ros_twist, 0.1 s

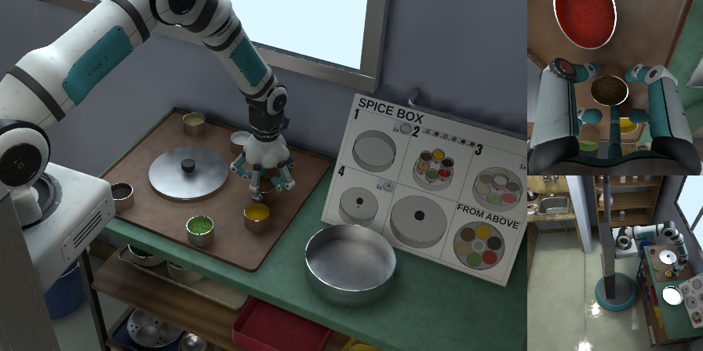R 603 -186 46, 0 0 -100, -82 -57 0, 59, tips 0 -49 146, 35 -11 147, 16 22 108, -21 29 147, -26 -8 108. Base. Camera -487 -674 1101, 69 31 -65, 41 -91 0

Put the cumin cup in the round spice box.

twist: {linear: {x: 0.000, y: 0.000, z: 0.000}, angular: {x: 0.00, y: 0.00, z: 0.00}}
gripper: {position: 0.053}
thumb: {thumb_x: 0.000, thumb_y: 0.056, thumb_z: 0.000}
index: {index_x: -0.054, index_y: 0.018, index_z: 0.005}
middle: {middle_x: 0.000, middle_y: 0.000, middle_z: 0.000}
ring: {ring_x: 0.049, ring_y: -0.059, ring_z: -0.001}
little: {little_x: 0.000, little_y: 0.000, little_z: 0.000}
cmd_vel: {linear: {x: 0.000, y: 0.000}, angular: {z: 0.00}}
